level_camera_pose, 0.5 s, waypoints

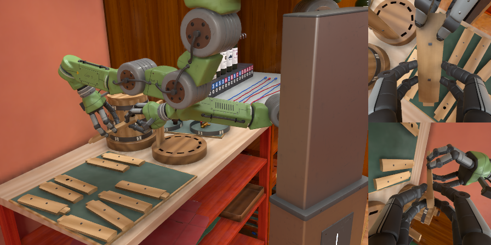R -205 422 1217, -79 34 52, -42 -91 -5, 6, tips 18 -10 146, 18 12 146, -18 12 146, -18 -10 146. L -286 451 1224, 42 91 4, -2 6 -100, 40, tips 18 27 146, 18 -29 146, -18 -29 146, -18 28 146. Base. Camera 643, -2 34 94, 100 5 0
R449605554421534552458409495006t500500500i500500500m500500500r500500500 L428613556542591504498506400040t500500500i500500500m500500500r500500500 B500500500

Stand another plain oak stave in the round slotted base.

R459603564434556550428434480000t500525486i500464478m500467480r500536478 L424612558537593504492507401048t500505500i500495500m500496500r500505500
